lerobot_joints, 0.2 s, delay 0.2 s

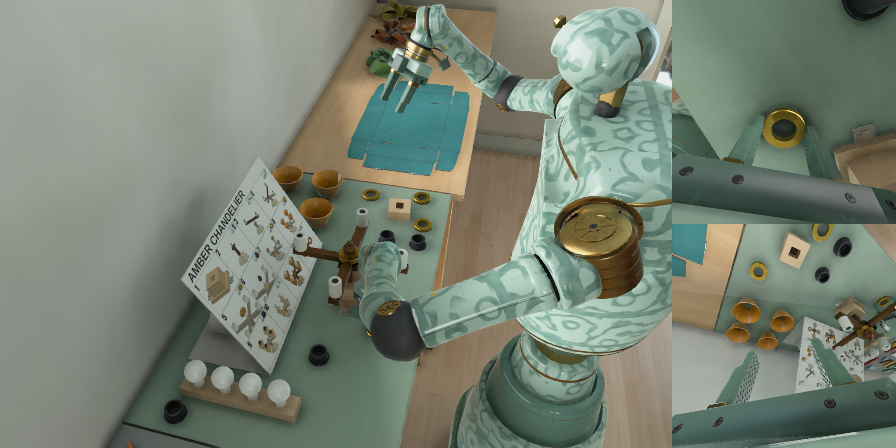R joints 42 52 -2 107 126 -135 34, 481 -366 324, 35 33 -88, -68 73 0, 64. L joints 73 26 -104 96 89 -82 -20, 408 103 15, 0 0 -100, 85 -52 0, 48. Torso joints 358. Base. Camera 247 920 1047, 22 -72 -66, -96 -27 -3
{"right_j1.pos": 42.0, "right_j2.pos": 51.8, "right_j3.pos": -2.2, "right_j4.pos": 107.3, "right_j5.pos": 126.1, "right_j6.pos": -134.9, "right_j7.pos": 33.6, "right_grip.pos": 58, "left_j1.pos": 73.0, "left_j2.pos": 26.4, "left_j3.pos": -104.3, "left_j4.pos": 96.4, "left_j5.pos": 88.7, "left_j6.pos": -82.3, "left_j7.pos": -20.5, "left_grip.pos": 43, "t1.pos": 357.9, "forward.pos": 0.0, "left.pos": 0.0, "turn_left.pos": 0.0}

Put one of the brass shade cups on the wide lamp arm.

{"right_j1.pos": 42.0, "right_j2.pos": 51.8, "right_j3.pos": -2.2, "right_j4.pos": 107.3, "right_j5.pos": 126.1, "right_j6.pos": -134.9, "right_j7.pos": 33.6, "right_grip.pos": 58, "left_j1.pos": 78.9, "left_j2.pos": 28.3, "left_j3.pos": -103.3, "left_j4.pos": 102.8, "left_j5.pos": 95.1, "left_j6.pos": -87.3, "left_j7.pos": -16.6, "left_grip.pos": 34, "t1.pos": 357.9, "forward.pos": 0.0, "left.pos": 0.0, "turn_left.pos": 0.0}
